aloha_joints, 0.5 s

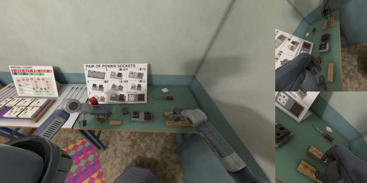R joints 65 41 -89 104 25 -68 28, 495 -195 88, 0 0 -100, 99 13 0, 12, tips 15 28 124, 15 65 126, 7 44 74, -10 40 66, -22 39 60. L joints 95 55 -92 110 80 -70 -40, 384 279 132, 0 0 -100, -64 77 0, 4, tips 17 -33 107, 18 -61 108, 6 -43 74, -10 -40 66, -21 -39 60. Torso joints 629. Base. Camera 113 14 694, 70 12 -70, 17 -99 0
[1.666, 0.968, -1.609, 1.918, 1.388, -1.222, -0.699, 0.04, 0.017, -0.033, 0.107, 0.018, -0.061, 0.108, 0.006, -0.043, 0.074, -0.010, -0.040, 0.066, -0.021, -0.039, 0.060, 1.127, 0.719, -1.550, 1.808, 0.441, -1.181, 0.486, 0.12, 0.015, 0.028, 0.124, 0.015, 0.065, 0.126, 0.007, 0.044, 0.074, -0.010, 0.040, 0.066, -0.022, 0.039, 0.060, 0.629, 0.000, 0.000, 0.000]

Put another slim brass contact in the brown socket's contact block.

[1.666, 0.968, -1.609, 1.918, 1.387, -1.222, -0.698, 0.04, 0.017, -0.033, 0.107, 0.018, -0.061, 0.108, 0.006, -0.044, 0.074, -0.010, -0.040, 0.066, -0.021, -0.039, 0.059, 1.207, 0.669, -1.613, 1.734, 0.429, -1.069, 0.420, 0.12, 0.015, 0.028, 0.124, 0.015, 0.066, 0.126, 0.007, 0.044, 0.074, -0.010, 0.040, 0.066, -0.021, 0.039, 0.059, 0.629, 0.000, 0.000, 0.000]
